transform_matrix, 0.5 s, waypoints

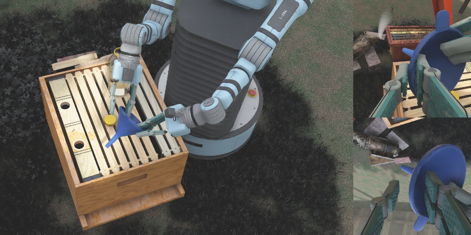R 580 -172 713, 63 14 -76, -38 91 -15, 36. L 608 -86 691, 36 -78 -51, -83 -51 20, 9. Camera 1359 176 1909, -57 -12 -82, -37 92 12
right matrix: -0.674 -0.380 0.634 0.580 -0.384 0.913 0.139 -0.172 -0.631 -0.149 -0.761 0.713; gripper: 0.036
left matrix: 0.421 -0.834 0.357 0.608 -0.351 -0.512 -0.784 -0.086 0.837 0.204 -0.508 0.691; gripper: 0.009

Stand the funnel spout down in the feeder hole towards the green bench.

right matrix: -0.671 -0.377 0.639 0.579 -0.383 0.913 0.138 -0.171 -0.635 -0.152 -0.757 0.714; gripper: 0.000
left matrix: 0.412 -0.836 0.362 0.608 -0.351 -0.513 -0.784 -0.086 0.841 0.196 -0.504 0.691; gripper: 0.000
